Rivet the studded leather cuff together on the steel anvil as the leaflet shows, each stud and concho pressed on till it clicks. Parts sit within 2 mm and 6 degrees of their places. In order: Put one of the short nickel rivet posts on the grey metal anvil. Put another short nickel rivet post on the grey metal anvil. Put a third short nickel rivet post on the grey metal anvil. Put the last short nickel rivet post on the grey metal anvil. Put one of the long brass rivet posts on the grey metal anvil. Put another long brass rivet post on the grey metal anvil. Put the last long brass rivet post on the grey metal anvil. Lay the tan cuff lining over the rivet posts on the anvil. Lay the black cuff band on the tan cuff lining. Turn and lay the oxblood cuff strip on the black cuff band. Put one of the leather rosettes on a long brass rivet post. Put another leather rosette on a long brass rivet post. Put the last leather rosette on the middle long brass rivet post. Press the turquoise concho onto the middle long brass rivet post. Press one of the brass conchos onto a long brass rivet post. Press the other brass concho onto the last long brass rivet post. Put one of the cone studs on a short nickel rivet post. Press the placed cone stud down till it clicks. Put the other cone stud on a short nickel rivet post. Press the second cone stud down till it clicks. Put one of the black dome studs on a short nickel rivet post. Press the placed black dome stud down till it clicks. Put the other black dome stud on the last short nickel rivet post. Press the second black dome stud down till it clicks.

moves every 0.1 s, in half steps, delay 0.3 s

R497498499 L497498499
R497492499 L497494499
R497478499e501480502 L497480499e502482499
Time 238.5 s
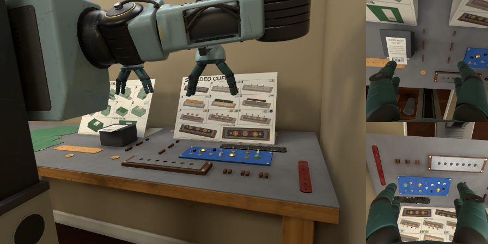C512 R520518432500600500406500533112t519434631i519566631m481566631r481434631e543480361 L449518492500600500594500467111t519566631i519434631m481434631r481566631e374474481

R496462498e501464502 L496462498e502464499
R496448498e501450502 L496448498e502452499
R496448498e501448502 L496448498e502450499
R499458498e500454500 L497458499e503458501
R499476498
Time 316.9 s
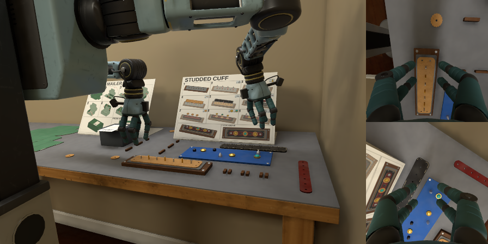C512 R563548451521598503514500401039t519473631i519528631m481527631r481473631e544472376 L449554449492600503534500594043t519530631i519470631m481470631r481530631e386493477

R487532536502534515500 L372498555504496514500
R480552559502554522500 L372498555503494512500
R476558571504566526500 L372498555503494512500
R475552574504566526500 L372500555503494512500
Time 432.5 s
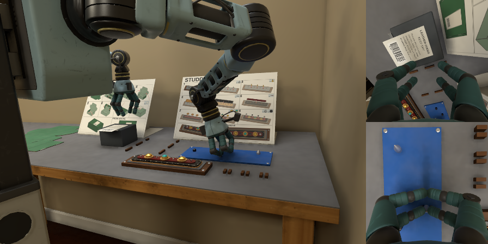C512 R531573443532594487462500408000t519493608i519507608m481508609r481489609e536486386 L435541507500600500567500574039t519528631i519472631m481472631r481528631e360476500

R499486498
R499478498
R501468497
R498462497
R486462497501496502500
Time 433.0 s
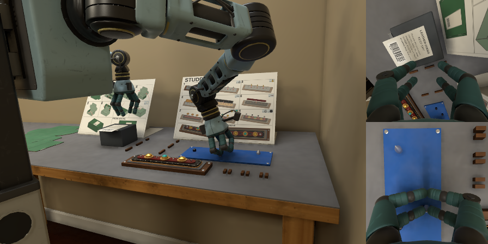C512 R531572443532594487462500408000t519493608i519507608m481508610r481489609e537485386 L435541507500600500567500574039t519528631i519472631m481472631r481528631e360476500

R470464497500490500500
R439468500500480500500
R409474502500472500500
R386482502500466500500
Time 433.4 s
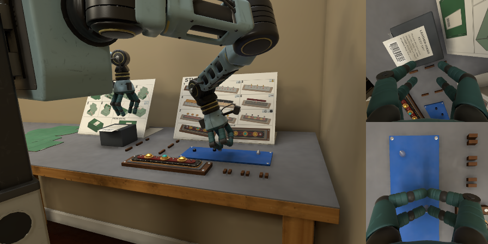C512 R530565443532594488464500407000t519493608i519507608m481508610r481489609e538482384 L435541507500600500567500574039t519528631i519472631m481472631r481528631e360476500

R376490501500462500500
R373496500498462501500
R373498500498462501500e463506558
R373500503498462501500e458506561
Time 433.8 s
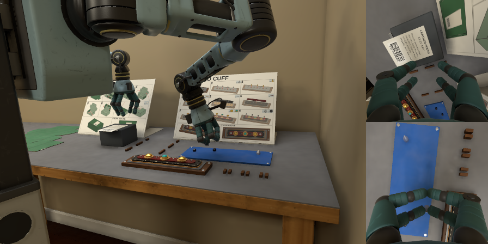C512 R516562443534594493478501402000t519493608i519507608m481508610r481489609e535481389 L435541507500600500567500574039t519528631i519472631m481472631r481528631e360476500

R372500501501462502500e450508564
R372502501501460502500
R373502500501462502500
R385506500501464502500
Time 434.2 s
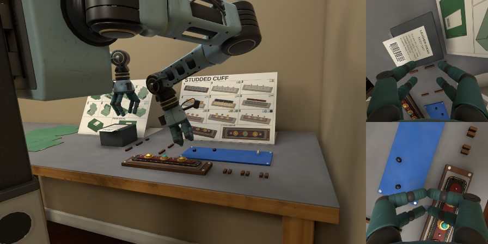C512 R495562444535594500500500400000t519493608i519507608m481508610r481489609e528482400 L435541507500600500567500574039t519528631i519472631m481472631r481528631e360476500

R400508501501470502500
R425512499500478500500
R450512498500486500500
R475514497500492500500
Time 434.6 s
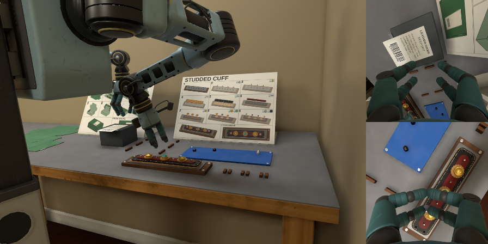C512 R474563445534594508522500402000t519493608i519507608m481508610r481489609e518485409 L435541507500600500567500574039t519528631i519472631m481472631r481528631e360476500

R489516497501496502500
R499514498
hold
hold
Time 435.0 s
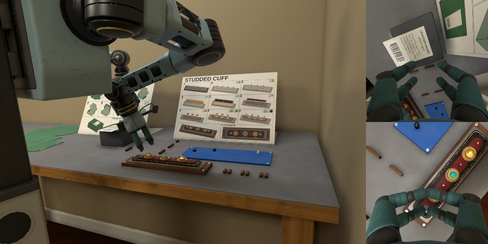C512 R466565445533594510530500405000t519493608i519507608m481508610r481489609e514487412 L435541507500600500567500574039t519528631i519472631m481472631r481528631e360476500

hold
hold
hold
hold
hold
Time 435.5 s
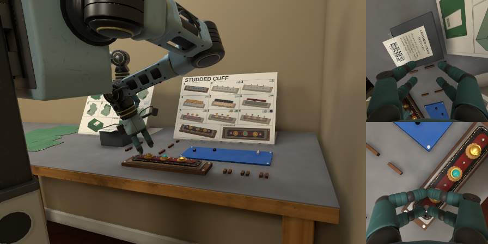C512 R466566445533594511530500405000t519493608i519507608m481508610r481489609e514487412 L435541507500600500567500574039t519528631i519472631m481472631r481528631e360476500

R500502496
R500504496
R500506496
hold
R501506497
R501506497
hold
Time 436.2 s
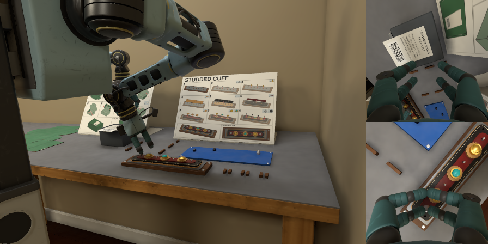C512 R466567445533594511530500405000t519493608i519507608m481508610r481489609e514488412 L435541507500600500567500574039t519528631i519472631m481472631r481528631e360476500

R499502498
hold
hold
hold
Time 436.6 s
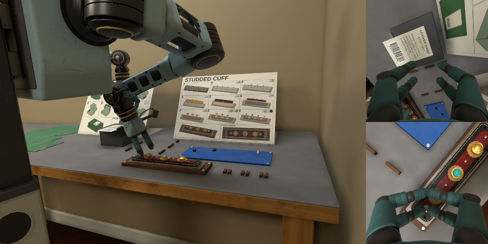C512 R466568445533594511530500405000t519493608i519507608m481508610r481489609e513488412 L435541507500600500567500574039t519528631i519472631m481472631r481528631e360476500

hold
Rt500499500i500501499m500498498r500502498
Rt500496500i500504500m500502499r500499499
Rt500493501i500506501m500505500r500497500
Ri500506501m500506500r500496500
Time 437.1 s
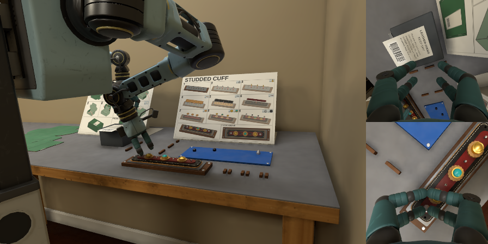C512 R466568445533594511530500405000t519493608i519507608m481508610r481489609e513488412 L435541507500600500567500574039t519528631i519472631m481472631r481528631e360476500

hold
hold
Rt500499500
R501498497
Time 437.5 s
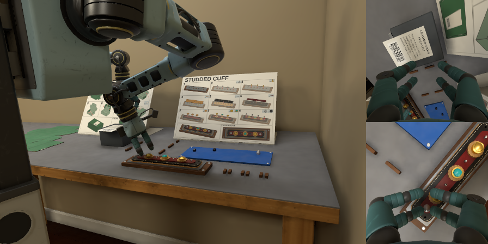C512 R466568445533594511530500405011t519486609i519514609m481514609r481486609e513488412 L435541507500600500567500574039t519528631i519472631m481472631r481528631e360476500

R501496497
R501492497
R501488497
R499484498
R499486498
hold
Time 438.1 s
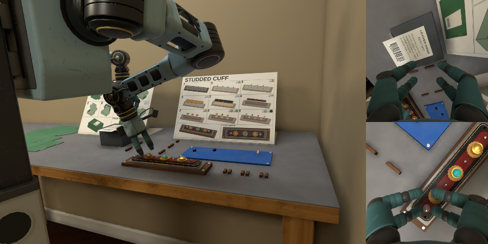C512 R466567445533594511530500405013t519486609i519514609m481515609r481485609e514488412 L435541507500600500567500574039t519528631i519472631m481472631r481528631e360476500

hold
hold
Rt500504500i500496500m500496500r500503500
Rt500505500i500495500m500495500r500505500
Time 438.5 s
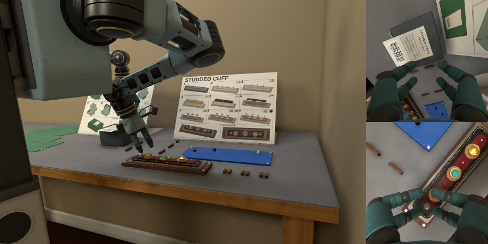C512 R465566445533594511530500405013t519486609i519514609m481515609r481485609e514487412 L435541507500600500567500574039t519528631i519472631m481472631r481528631e360476500

Rt500505500i500495500m500495500
Rt500505500i500495500m500495500r500505500
Rt500505500i500495500m500495500r500505500
Rt500504500i500495500m500495500r500505500
Rt500502499i500498499m500498499r500502499
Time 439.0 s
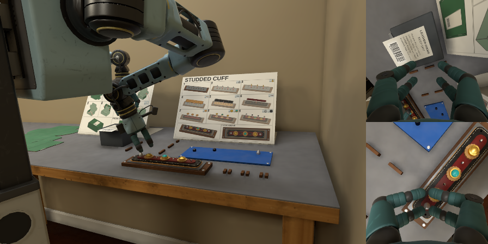C512 R466566445533594511530500405001t519491609i519509609m481509609r481490609e514487412 L435541507500600500567500574039t519528631i519472631m481472631r481528631e360476500

R501502497t500503498i500497498m500497498r500503498
R501506497
R502512499
R503518498i500497498
R504522500
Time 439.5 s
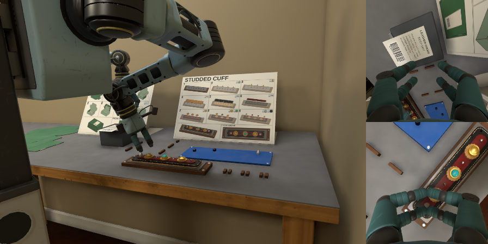C512 R466566445533594511530500405000t519494610i519507609m481506609r481493609e514487412 L435541507500600500567500574039t519528631i519472631m481472631r481528631e360476500

R506528499t500501498
R507532500
R507534500i500498498
R506532499
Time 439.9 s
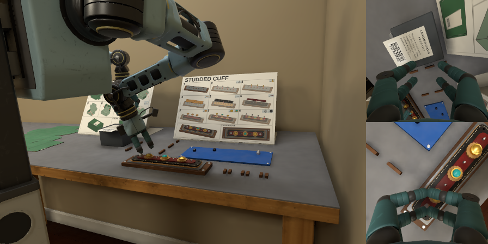C512 R466567445532594511530501405000t519494609i519507609m481507607r481493607e514488412 L435541507500600500567500574039t519528631i519472631m481472631r481528631e360476500

R506530499
hold
Rt500501499
hold
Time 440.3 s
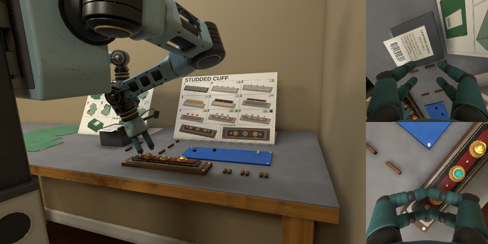C512 R466569446530595511530501405000t519494609i519507609m481507604r481493603e514488411 L435541507500600500567500574039t519528631i519472631m481472631r481528631e360476500

hold
R503514498t500500499i500499499r500502505
R501500497t500496500i500504499m500502505r500498505
R500488496t500490501i500510501m500507506r500492506
R500476496t500488501i500512501m500510505r500490505
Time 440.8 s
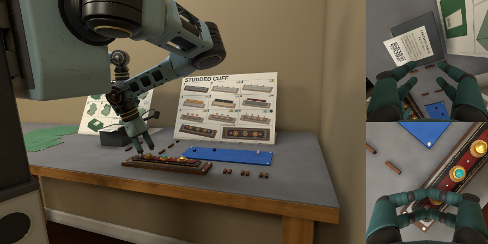C512 R466569446530595510530501405000t519494609i519507609m481507604r481493603e515489411 L435541507500600500567500574039t519528631i519472631m481472631r481528631e360476500

R497460495t500492500m500509502r500491502
R500454496i500504500r500495501
R518466496501504497500m500502500
R543482497500508500500
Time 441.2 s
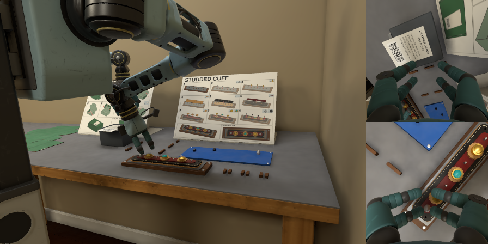C512 R466564445532594511530500405020t519482609i519518609m481516609r481484609e514487412 L435541507500600500567500574039t519528631i519472631m481472631r481528631e360476500

R579494498500516500500
R611500497500522500500t500501500i500499500
R632500496500528500500
R642500497500530500500
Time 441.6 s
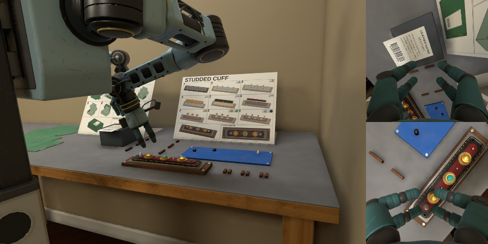C512 R471561445533594509526500404021t519481609i519518609m481517609r481483609e519484409 L435541507500600500567500574039t519528631i519472631m481472631r481528631e360476500

R643500496500530500500
R643500496499530498500
R642498497499528498500
R642498497501530497500
